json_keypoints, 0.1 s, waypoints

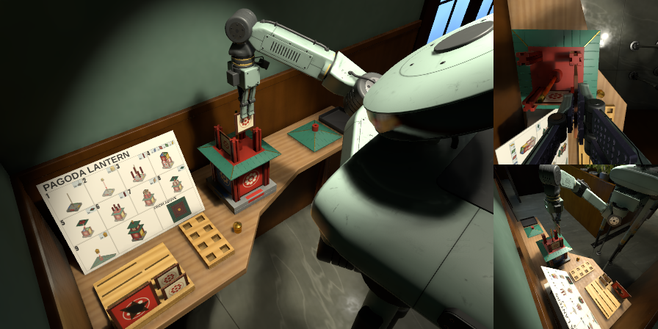R 691 -149 362, 0 0 -100, -99 12 0, 3. Base. Camera 56 422 889, 56 -50 -66, -69 -73 -4
{"arm": {"points": [692.0, -148.9, 481.5, 702.8, -150.1, 361.4, 680.0, -147.4, 361.6]}, "base": [0.0, 0.0, 0.000]}

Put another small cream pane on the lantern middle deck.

{"arm": {"points": [692.2, -147.8, 470.3, 701.5, -148.8, 350.3, 681.6, -146.4, 350.4]}, "base": [0.1, 0.1, 0.000]}
